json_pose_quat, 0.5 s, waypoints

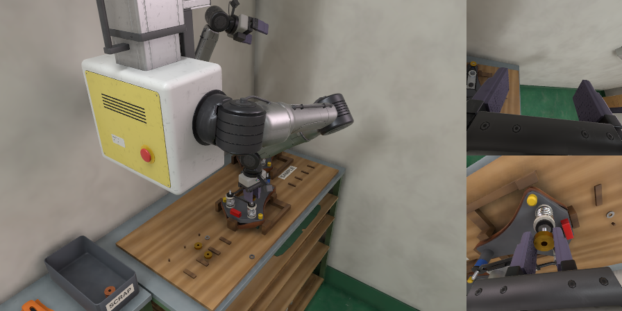R 360 -46 167, 0 0 -100, -98 19 0, 27. L 624 128 691, 82 -42 -39, -20 -85 49, 94. Base. Camera -518 -653 972, 68 53 -51, 61 -79 -1
{"right": {"position": [0.360, -0.046, 0.167], "rotation": [0.002, 0.635, -0.773, -0.002], "gripper": 0.027}, "left": {"position": [0.624, 0.128, 0.691], "rotation": [0.274, 0.832, 0.037, 0.481], "gripper": 0.094}, "base": [0.000, 0.000, 0.000]}

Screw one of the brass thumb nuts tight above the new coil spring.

{"right": {"position": [0.361, -0.046, 0.156], "gripper": 0.016}}
